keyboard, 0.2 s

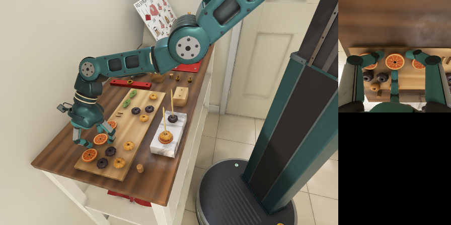R -270 487 407, 0 100 0, 72 0 69, 58, tips 0 -37 152, 33 19 152, -32 19 152. Base. Camera 1356, -5 69 73, 100 7 0

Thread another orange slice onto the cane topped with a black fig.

> f1 x7 thumb 0 2 0 index -2 -1 0 middle 2 -1 0
